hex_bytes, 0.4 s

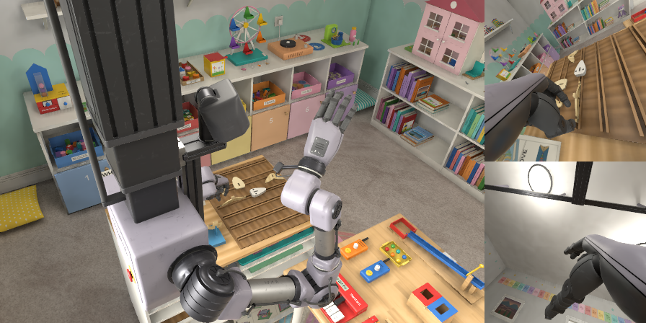R 232 533 831, 51 -4 86, -1 -100 -4, 96, tips 15 -12 123, 26 105 124, 5 106 125, -16 106 122, -40 102 103. L -69 1281 1301, 1 100 2, -51 2 -86, 13, tips 15 -26 124, 22 -66 126, 5 -44 74, -11 -40 66, -27 -37 60. Base. Camera 1388, 1 64 77, 100 -2 0

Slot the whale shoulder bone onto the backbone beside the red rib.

8008008008008008000008008008008008008008008008008008008008008008008925078BC82082FAE5DBD800800800800800800800800800800800800800800800800800800
